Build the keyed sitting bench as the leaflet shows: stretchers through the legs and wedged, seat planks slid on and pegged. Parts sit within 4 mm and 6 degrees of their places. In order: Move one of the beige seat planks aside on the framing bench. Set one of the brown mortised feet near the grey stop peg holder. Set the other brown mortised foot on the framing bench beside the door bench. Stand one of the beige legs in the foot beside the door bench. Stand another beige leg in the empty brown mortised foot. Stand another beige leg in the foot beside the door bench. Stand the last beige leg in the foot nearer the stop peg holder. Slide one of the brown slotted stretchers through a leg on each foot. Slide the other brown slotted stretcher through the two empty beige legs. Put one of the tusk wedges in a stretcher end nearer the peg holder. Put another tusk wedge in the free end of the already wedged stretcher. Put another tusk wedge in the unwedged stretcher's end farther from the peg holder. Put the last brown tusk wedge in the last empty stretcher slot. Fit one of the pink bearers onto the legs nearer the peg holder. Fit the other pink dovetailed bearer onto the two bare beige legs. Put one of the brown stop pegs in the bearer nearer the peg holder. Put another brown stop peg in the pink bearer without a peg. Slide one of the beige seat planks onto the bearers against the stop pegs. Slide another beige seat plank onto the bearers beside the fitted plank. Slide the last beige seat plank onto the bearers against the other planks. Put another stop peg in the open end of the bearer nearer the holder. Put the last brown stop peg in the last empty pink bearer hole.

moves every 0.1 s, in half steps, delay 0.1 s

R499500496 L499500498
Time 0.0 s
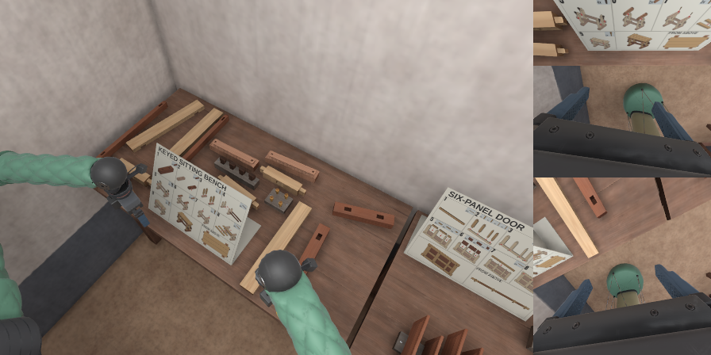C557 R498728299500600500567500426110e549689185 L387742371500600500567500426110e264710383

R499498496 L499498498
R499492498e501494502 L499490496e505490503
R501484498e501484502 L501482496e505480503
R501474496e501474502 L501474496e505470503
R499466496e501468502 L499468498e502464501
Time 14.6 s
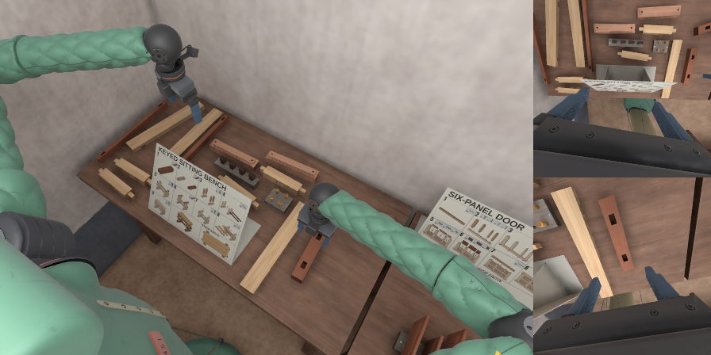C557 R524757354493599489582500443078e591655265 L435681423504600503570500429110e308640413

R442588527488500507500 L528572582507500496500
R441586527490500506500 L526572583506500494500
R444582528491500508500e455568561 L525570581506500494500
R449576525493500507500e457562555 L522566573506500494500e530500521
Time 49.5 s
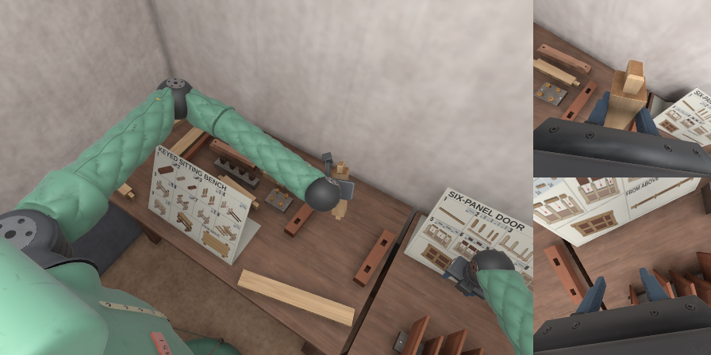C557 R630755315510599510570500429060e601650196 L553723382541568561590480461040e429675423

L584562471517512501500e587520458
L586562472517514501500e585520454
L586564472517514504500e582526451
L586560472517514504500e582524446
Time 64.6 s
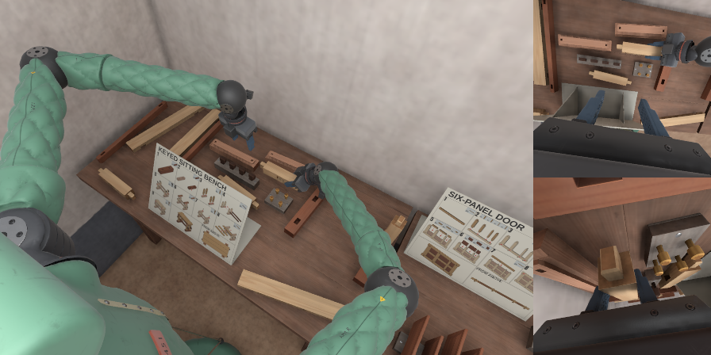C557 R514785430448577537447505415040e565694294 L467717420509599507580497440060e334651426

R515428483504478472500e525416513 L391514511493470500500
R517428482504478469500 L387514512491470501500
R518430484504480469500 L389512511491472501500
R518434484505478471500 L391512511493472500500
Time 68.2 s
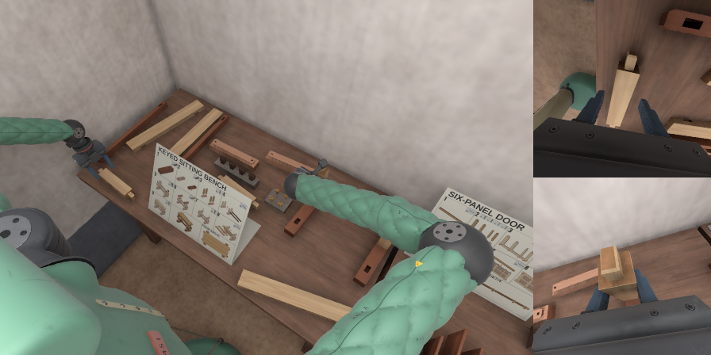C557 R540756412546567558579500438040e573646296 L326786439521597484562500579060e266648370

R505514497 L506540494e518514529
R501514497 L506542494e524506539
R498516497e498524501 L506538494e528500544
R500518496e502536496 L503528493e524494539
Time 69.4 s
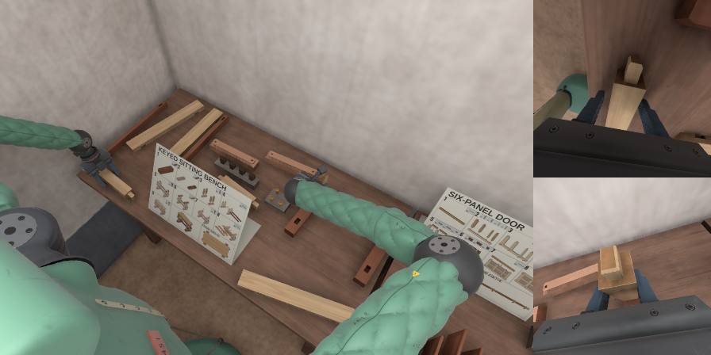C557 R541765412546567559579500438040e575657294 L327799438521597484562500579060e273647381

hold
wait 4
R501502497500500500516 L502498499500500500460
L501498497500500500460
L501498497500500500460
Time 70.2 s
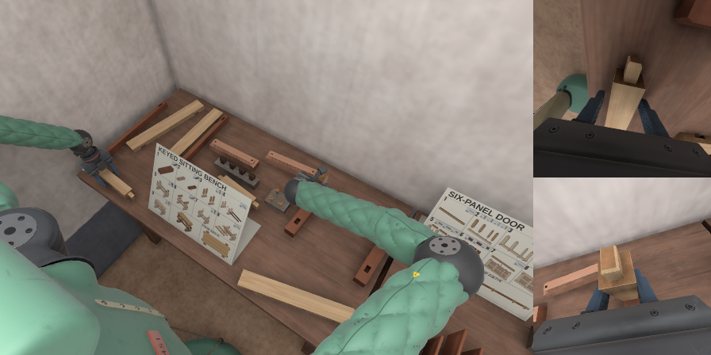C557 R541765412546567559579500438040e575657294 L327798438521597484562500579060e273647381

hold
L499500498501500502461
hold
hold
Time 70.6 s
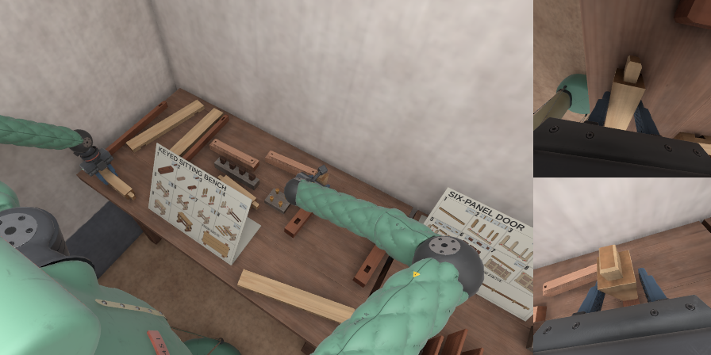C557 R541765412546567559579500438056e575657294 L327798438520597484562500579040e273647381

hold
L501500497500500500500
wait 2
R492486486 L501478497
R481468474 L502456499
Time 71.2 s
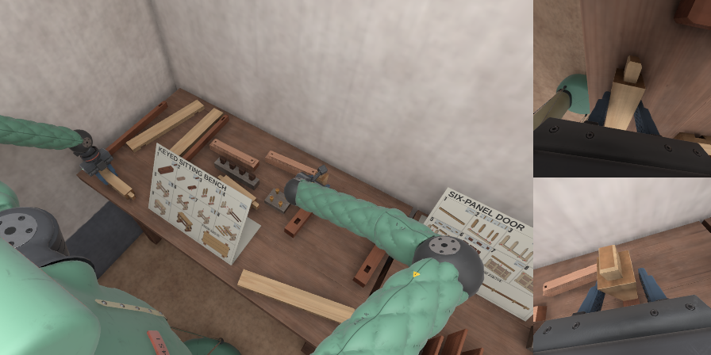C557 R541765412546567559579500438056e575657294 L327798438520597484562500579040e273646380

R471446457e511462488 L508432497e472488459
R469434444498500501500e515448483 L518418498503502501500
R484426432495502503500 L533406503507504500500
R502428423491502508500e534436448 L544402503507506500500
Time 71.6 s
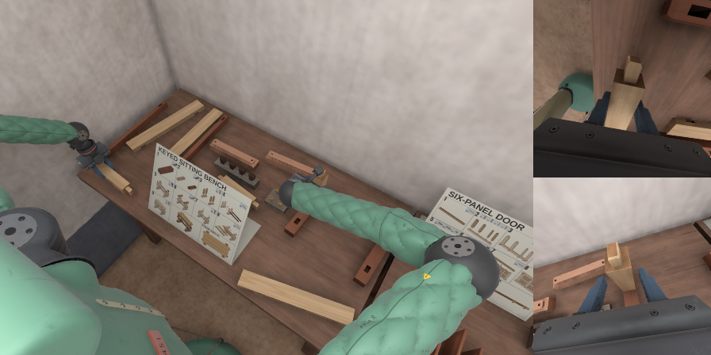C557 R535753403545568558579500438056e579647288 L330783439519597486563499578040e266643370

R517432418489502509500e538432436 L554402504508506502500
R523434417488504510500e534434434 L558402506510506501500
R524436414486504511500e533436428 L557402504510506501500
R524430414487504513500e529432423 L557400504509508499500
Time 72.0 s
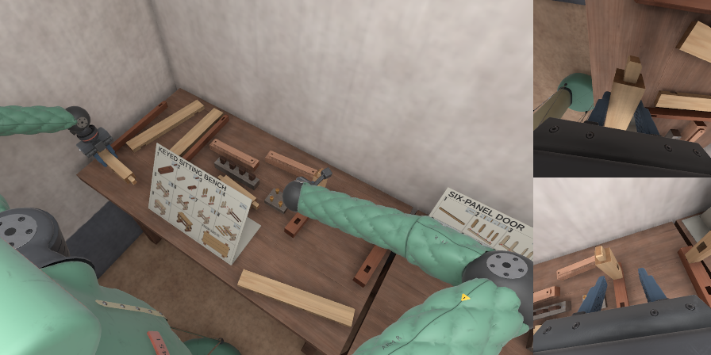C557 R538738386542575552577501436056e587632273 L341762440518598492566494575040e262639364

R524432414487504513500e530434415 L555400506509508499500
R525434416486504511500e525440416 L555400506510506501500
R527434415486502511500e522442411 L557400504510506501500
R526434413486502511500e518442408 L559402503510508501500
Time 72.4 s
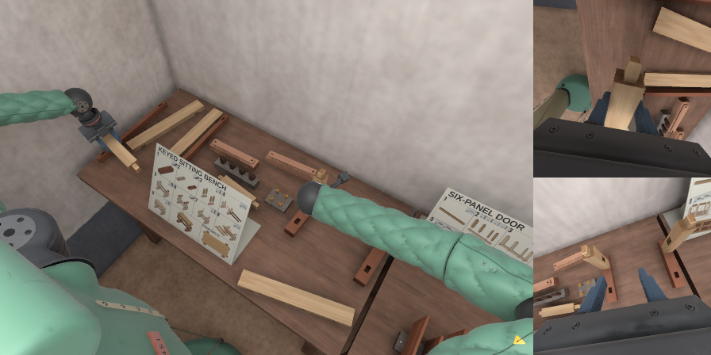C557 R542724369536583543576501435056e592619255 L353741442517599498570490571040e261638361

R526432413487504513500e513446407 L563404503510508501500
R524430414487504513500e509450405 L570410503510508501500
R524432414486504511500e506454404 L580422500510508501500
R524432414486504511500e504460401 L592434497512508500500
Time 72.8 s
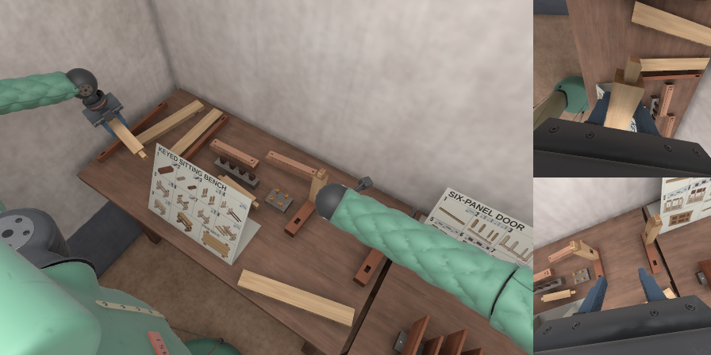C557 R547710351529589535574502433056e595608233 L367722443516599504574485566040e263640365

R524434414486502511500e501468400 L599452492512508500500
R526432413486502511500e499474397 L609466489513508501500
R526432413487504513500e495476397 L611480485511508503500
R526432413487504513500 L613492481510508501500
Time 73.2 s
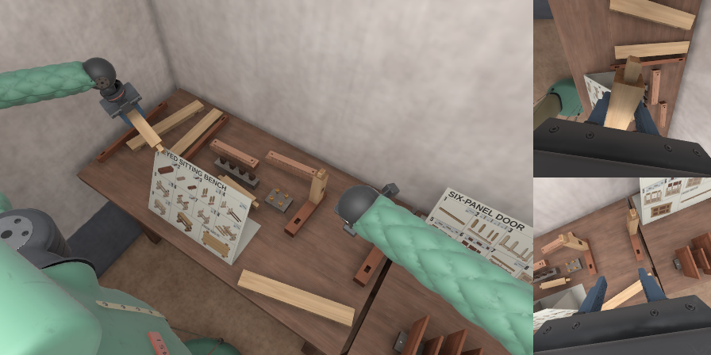C557 R552695334523594525573501432056e594602211 L389712441515598512578481560040e271643378

R524432414486504511500 L612496482512508500500
R522432415486504511500 L613496484512508500500
R521440423487502510500 L612498482510508501500
R519448432489502509500e487498430 L613498481510508501500
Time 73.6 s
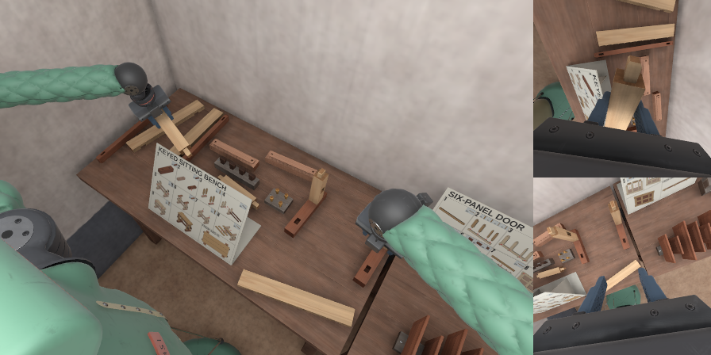C557 R556681316515597516571501429056e592601191 L412712438515597519581477554040e286646395

R517460447491502508500e489496448 L616498482512510500500
R510472463494502506500 L612496482512508500500
R507482477 L610498483510508501500
R504490483497500502500 L610498483511508503500
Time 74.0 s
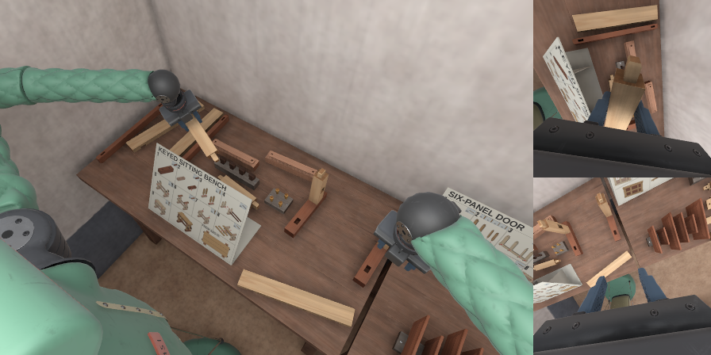C557 R559673307510599511570501429056e590601181 L437711435516595526584473547040e305652411

L612498482513508501500e615518567
R500498496 L613496481512508500500e614512561
L614496483512508500500
L612496482510508501500
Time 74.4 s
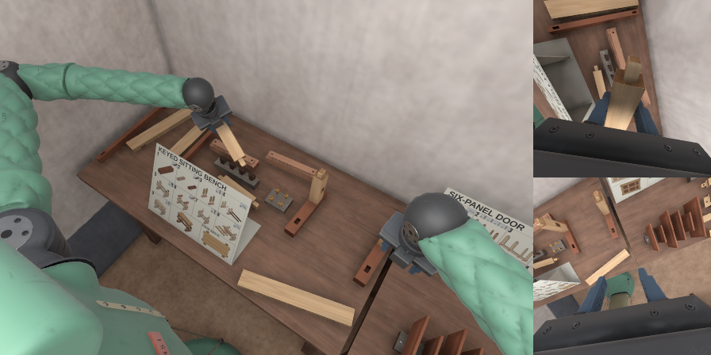C557 R560672306510599510570500429056e590601180 L461711431517593533587471539040e330655424

L612496482512508500500
L614496483512510500500
L613496481513510501500e623510531
L612496482513508501500e626506525
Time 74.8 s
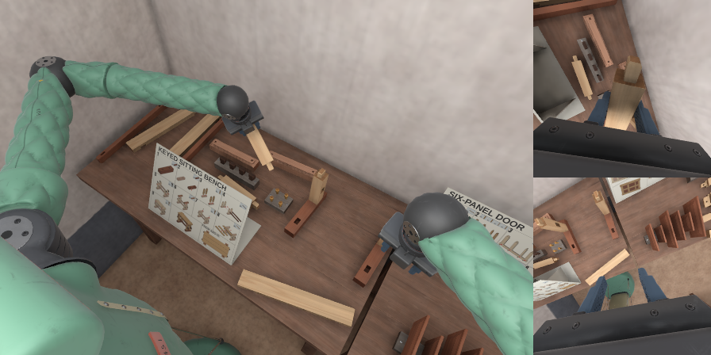C557 R560672306510599510570500429056e590601180 L485710428518590539590469531040e355659432

L613496484512508500500e627506518
L610496483510508501500e621506512
L610496483510508501500e624508505
L613496481512508500500e623502501
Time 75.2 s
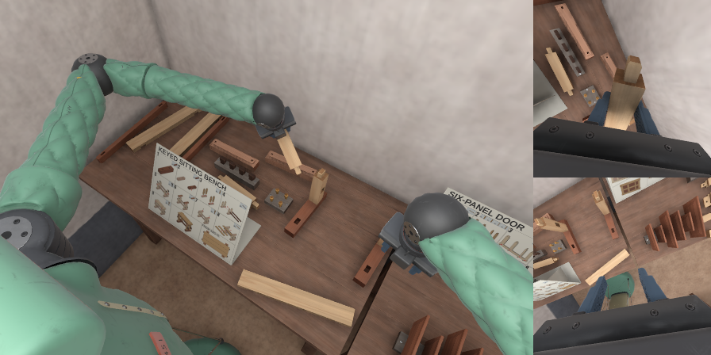C557 R560672305510599510570500429056e590601180 L509710425519587545592468523040e381660434

L612496482512508500500
L610496483512508500500
L610498483510508501500e615502485
L610496483512508500500e615496480
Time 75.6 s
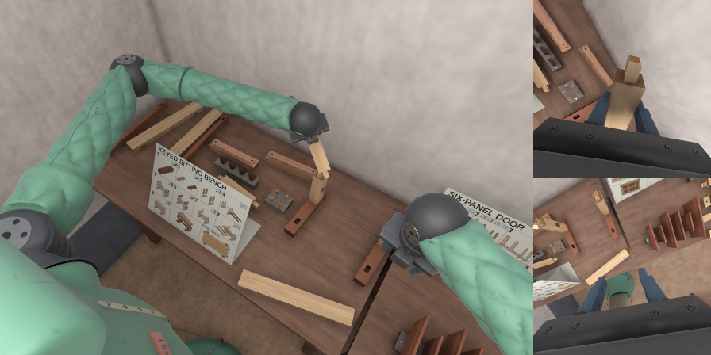C557 R560672305510599510570500429056e590601180 L533709421521583551593467515040e405660432

L612496482513510501500e610498476
L610498480513510501500e607500471
L607504471514512500500e606498466
L598514457519514500500e602504462
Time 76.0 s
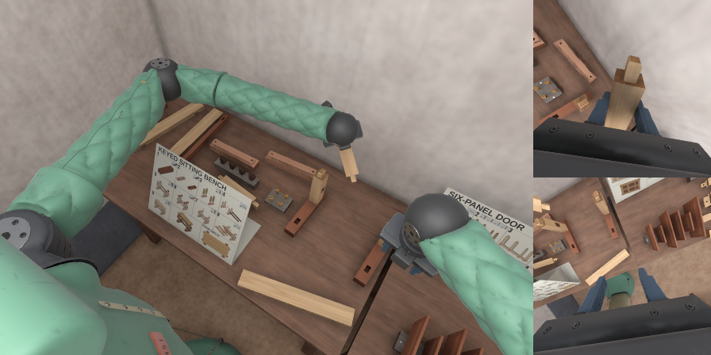C557 R560672305510599510570500429056e590601180 L557709417524579557594467506040e428659426

L579530441523516502500e592510462
L564540425525518503500e588512459
L540548416527520502500e566518466
L522552411527520502500e555524468
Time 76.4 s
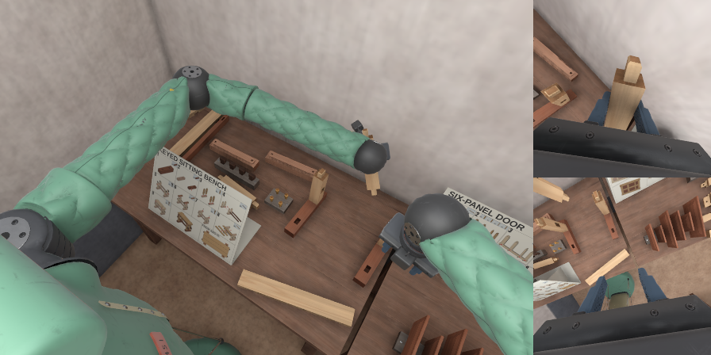C557 R560672305509599510570500429056e590601180 L574716403530569566595469489040e445661418

R496500500 L509556409525520503500e551524468
L506558404525520503500e556520465
L505558407525520503500e557520462
L506558404528520504500e561526455
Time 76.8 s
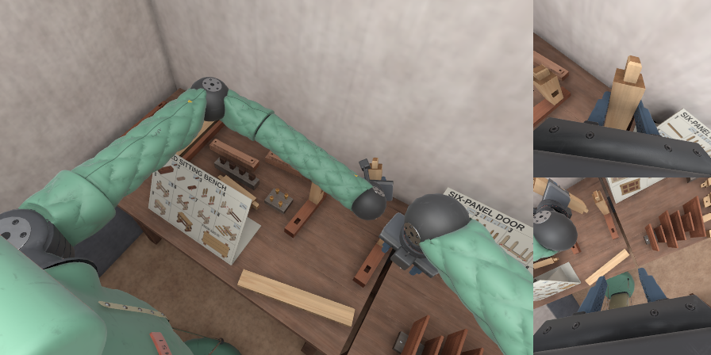C557 R560672305509599510570500429056e590602180 L577728384539556573592475470040e456665411

L505554407528518504500e560524453
L505558402525518503500e563528446
L505560402525520503500e564532441
L505556407527520505500e562528440
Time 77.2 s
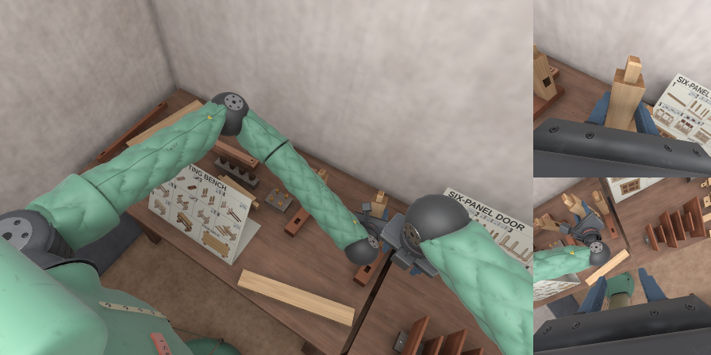C557 R560672305509599510570500429056e590601180 L579740364548542577587485454040e469670400

L504554412525518503500e559528440
L504546420523516502500e553528441
L503534437515512502500e538520455
L500524458511508503500e527514467
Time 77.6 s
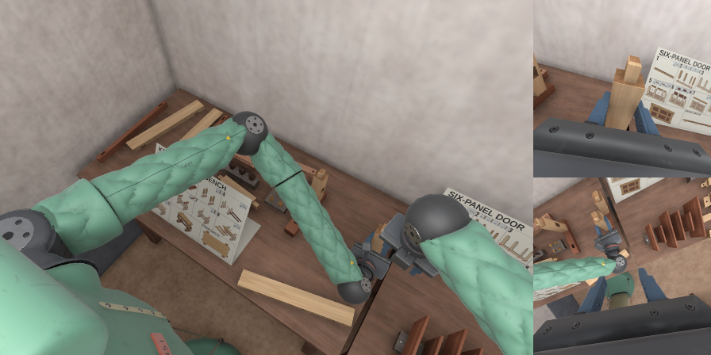C557 R560672305509599510570500429056e590601181 L580751346557529577581497441040e480675388

L500514477507506500500
L498508485
L497504492
hold
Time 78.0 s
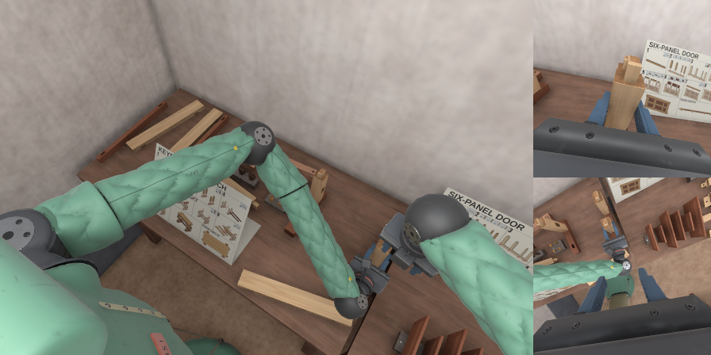C557 R560672305509599510570500429056e590601181 L580754341560526576579499438040e482676386

L497500499
L497500499503500501500
hold
L497498499500500500500
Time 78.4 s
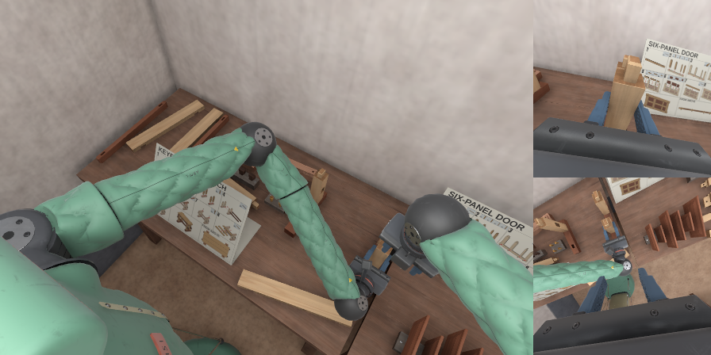C557 R560672305509599510570500429056e590601181 L580754341560525576579500438040e482676385

hold
hold
R494500501 L495500503
R492500503 L493500504
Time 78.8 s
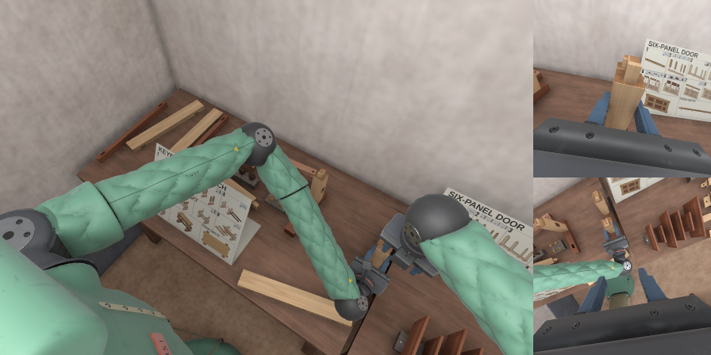C557 R560672305509599510570500429056e590601181 L580754341560526576579500438040e482676386

R492500503
hold
hold
hold
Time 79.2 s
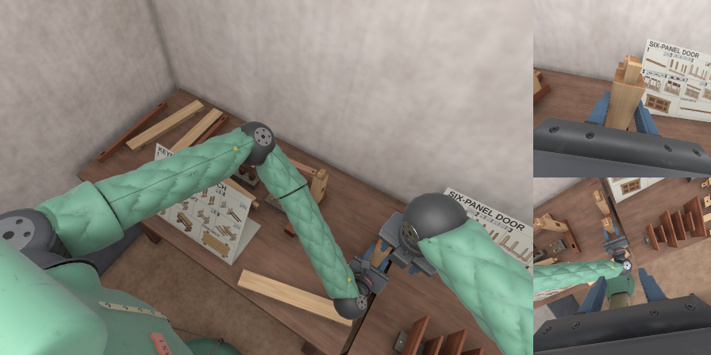C557 R559672306509599510570500429056e590601181 L580754341560526576579500438040e482676386

L494506499
L494512499502500499500
L494514499
L497514499e505506492
L498516501
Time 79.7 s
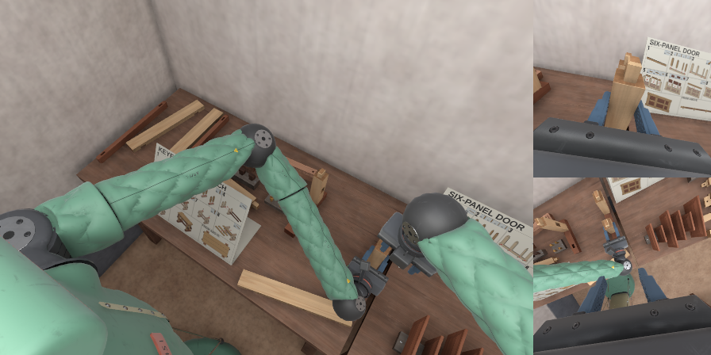C557 R559672306509599510570500429056e590601181 L580757341560525576579500438040e482678385

L498516501
L496520500
L496522500
L496520500
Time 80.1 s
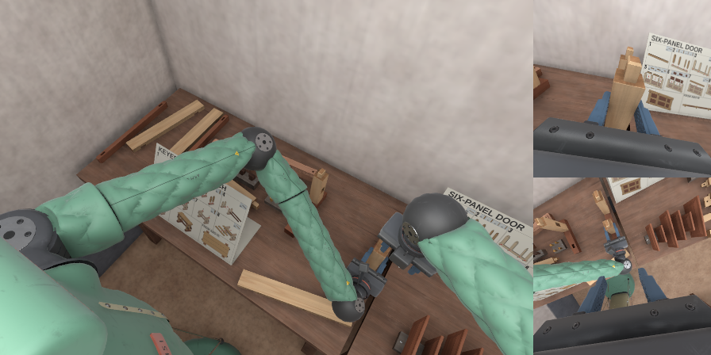C557 R559672306509599510570500429056e590601181 L580760341560525576579500438040e482681384

L497514499
hold
hold
hold
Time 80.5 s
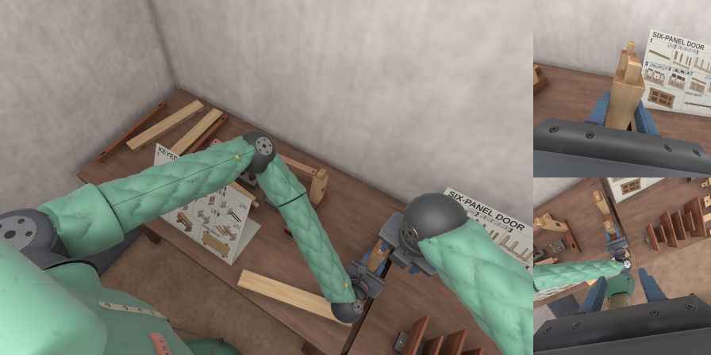C557 R559672306509599510570500429056e590601181 L580763341560525576579500438040e482682383

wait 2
L498504501500500500516
Le503496498
hold
L498502501
hold
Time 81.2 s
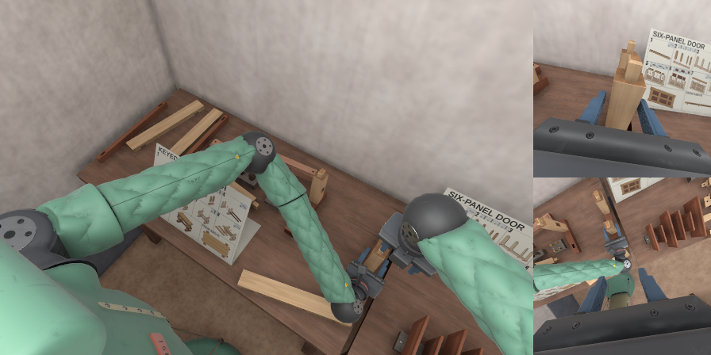C557 R559672306509599510570500429056e590601181 L580763341560525576579501438056e482682383

hold
hold
hold
L486492485
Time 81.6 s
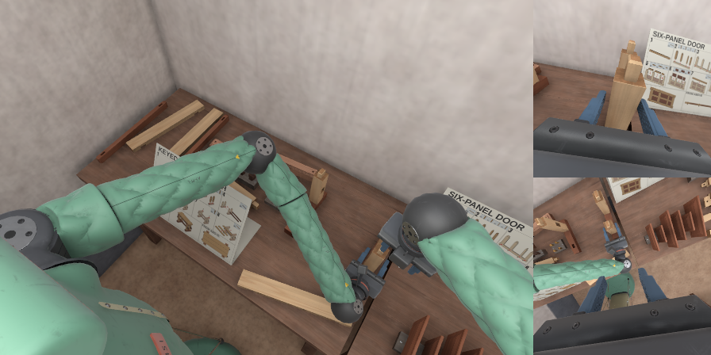C557 R559672306509599510570500429056e590601181 L580763341560525576579501438056e482682383

L470482467e503494498
L449470452498502501500e504488500
L432460448497502502500e494484513
R496500500 L419458484491500508500e470478542
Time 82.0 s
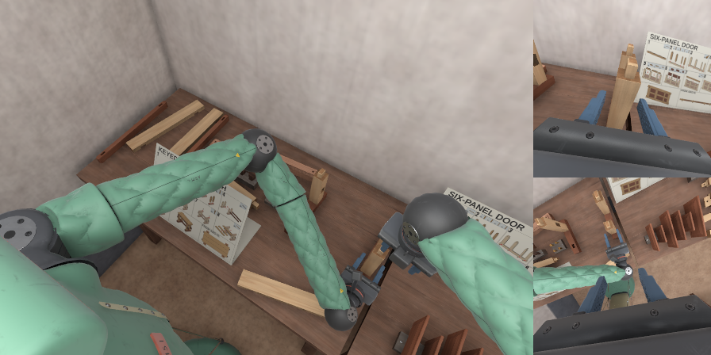C557 R559672306509599510570500429056e590601181 L570757332560527575578500437056e482680384

L414458532485500514500e442462574
L414458563483502515500e421452592
R495502503500502500504 L413458568481502514500e411450591
R490514514501506502500 L415460565482500516500e408454583
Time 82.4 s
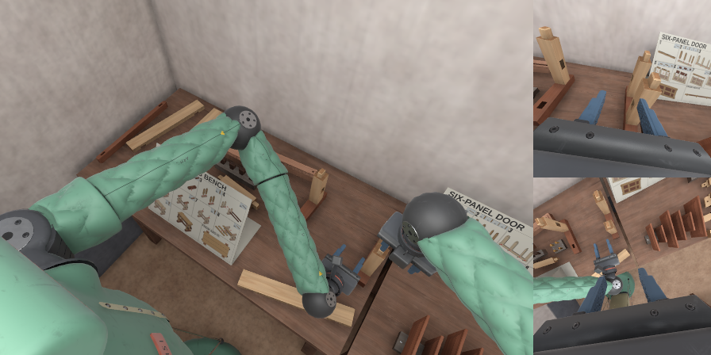C557 R559672306509599510570500429057e590601182 L553749342558541570577501436056e467671402

R481528531499510506500 L414456566482500516500e400450581
R470548554499516510500 L415460565482502516500e393446578
R463562573500520514500 L416458569482502516500e384444575
R458570580499524517500 L419458570482502516500e380446565
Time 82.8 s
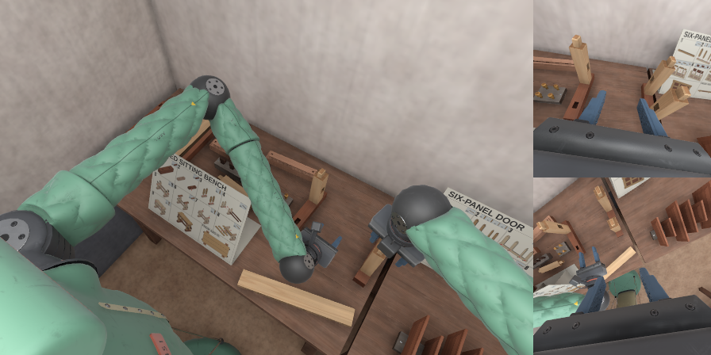C557 R555681316504600509562505421060e592600195 L536740355553557563576502435056e445660418

R457572581499526517500 L420458571482500516500e376446559
R457572581501524516500 L426460574482500516500e374444551
R457572581502524518500 L429458580482502516500
R456570584502526518500e505534606 L438458586483502515500e364442535
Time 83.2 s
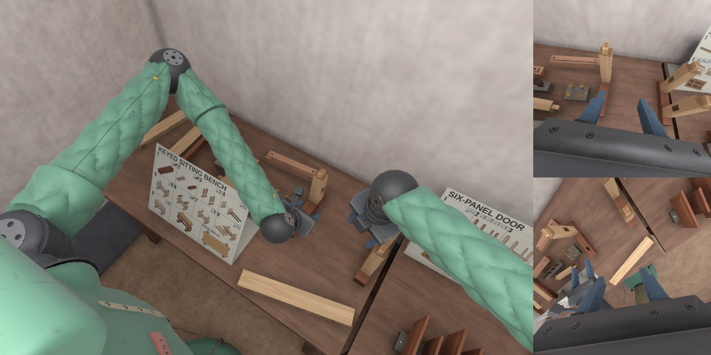C557 R546697334492599509545511412060e595605218 L521731372546570554575502434056e418648430

R458570583501526516500e501538603 L445464589483502515500e374446525
R459570582501524516500e499544600 L453462591483502515500e380450516
R459572582499524517500e498552595 L456460596483502515500e384456511
R458572580499526517500e495556593 L461462595483502515500e396464504
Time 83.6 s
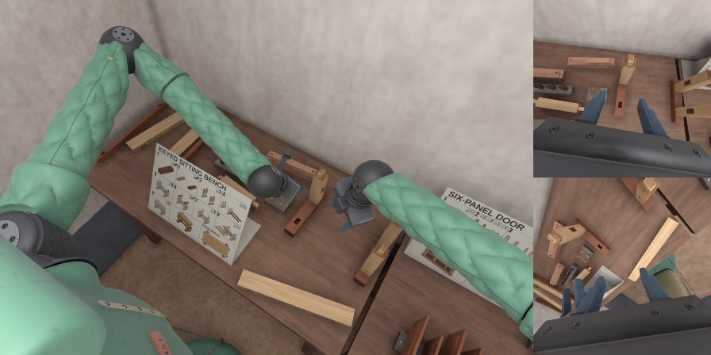C557 R538712352482598510527515405060e595613239 L510723391539581544573502432056e392637434

R455570580502526518500e491558588 L463462596484500512500e407468499
R453572579502526518500 L462460597484500512500e412474496
R450570574502526518500 L461462595485502514500e423476494
R444572568501526516500 L462462594483502515500e436480493
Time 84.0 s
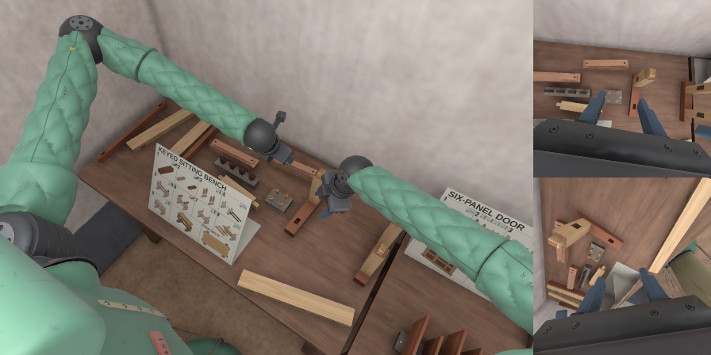C557 R528727369472595514506516402060e593625257 L503715412531589534572501431056e372631433

R439574564501526516500 L464462593483502515500e448484492
R436574559502526518500 L465462588485502514500e458486493
R431574555502526518500 L467466580489500512500
R428572550502526518500 L477474557492500510500
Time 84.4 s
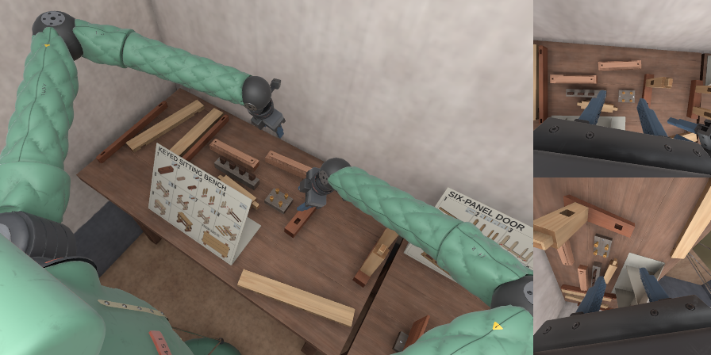C557 R515743383463591520485516402060e588638271 L496707431522595523571501430056e361628432

R425574549500528519500e474570564 L484482538494500506500
R426574548500528519500e467566561 L490490522496500505500
R424574548502526518500e463568561 L492494514e503498501
R424572548502526518500e459572559 L496496505
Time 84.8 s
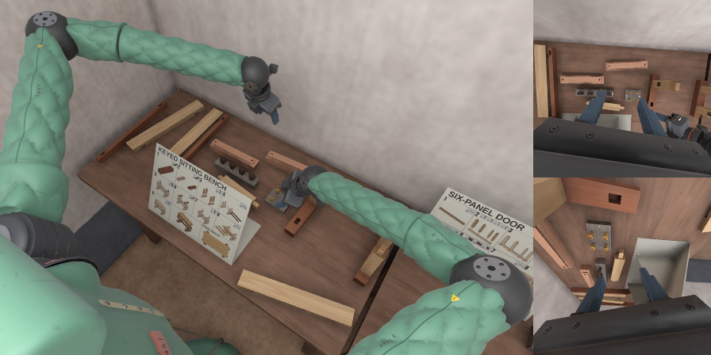C557 R499759394456585528465512407060e582651285 L493705438518596520572501430056e359628431

R428568547502526518500e454566559
R425576547500528519500
R426574548499528517500
R432566545501524516500
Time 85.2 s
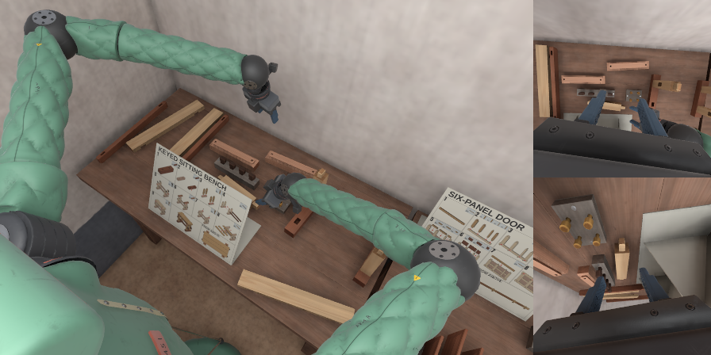C557 R483774405451579536446505416060e572664297 L493704438518596520572501430056e359627431

R440558540501522513500
R456546528502518511500e460540534
R469530519501512509500e469528526
R481518512500508504500e481520514
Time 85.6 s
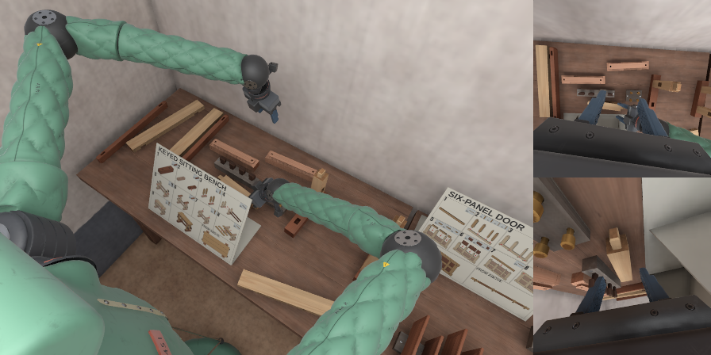C557 R473784412449575542436500423060e563672305 L493704438518596520572501430056e359627431

R490512506501504502500e486518508
R493506500e494516501
R496502498
hold
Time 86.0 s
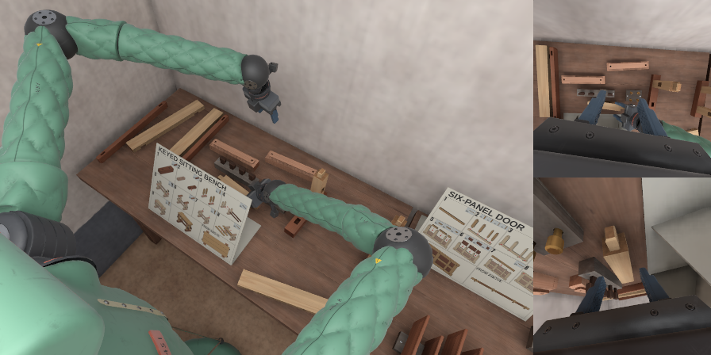C557 R471786413449574544434500424060e561673306 L493704438518596520572501430056e359627431

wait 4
R501498494 L503500493
R503498493 L505500492
L503500493
hold
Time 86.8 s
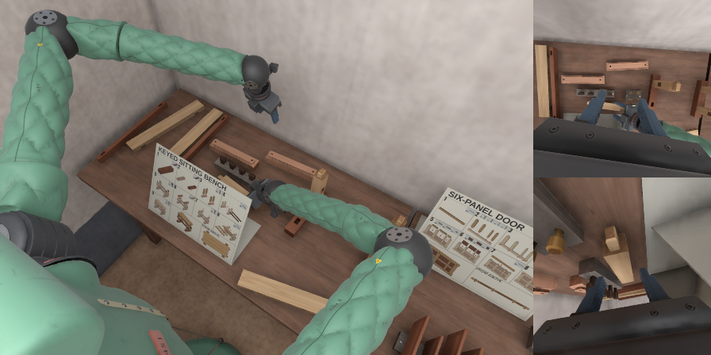C557 R472786413449574544434500424060e562673306 L493704438518596520572501430056e360627431

hold
R494514499
R490528504
R487538506
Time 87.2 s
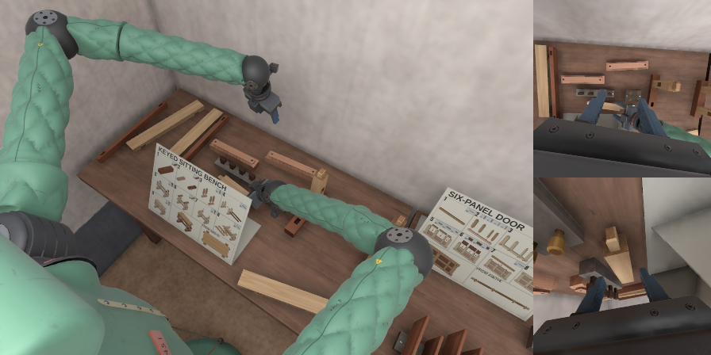C557 R471787413449574543435500424060e561676306 L493704438518596520572501430056e360627431

R488538507
R489536505
R493528504
R494520501
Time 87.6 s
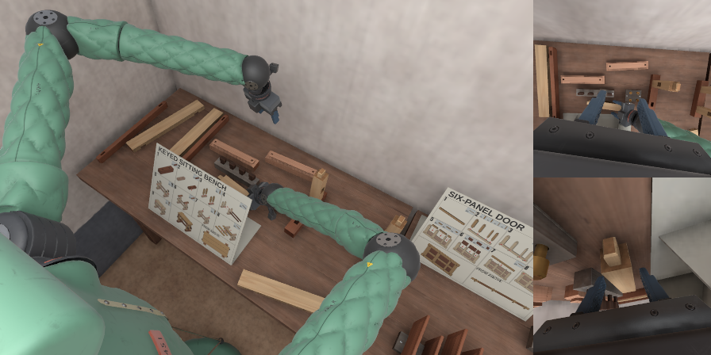C557 R469795415449574543435500424060e557684307 L493705438518596520572501430056e360627431

R496512500
hold
hold
R499500498500502500460
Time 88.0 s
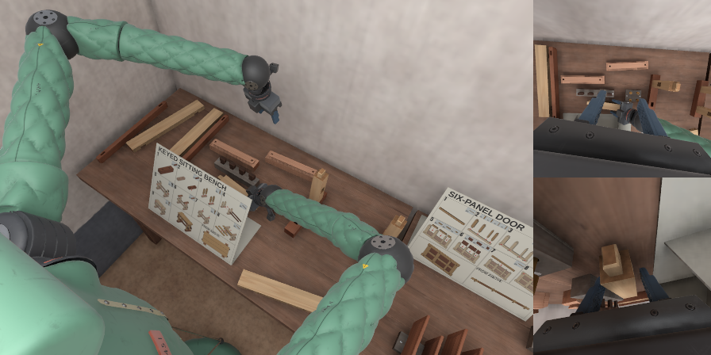C557 R468798416449574544435500424060e556685307 L493705438518596520572501430056e360627431

R499500498500502500460
R498500497502500499460
R500498496502500499461
R500500496500500500500
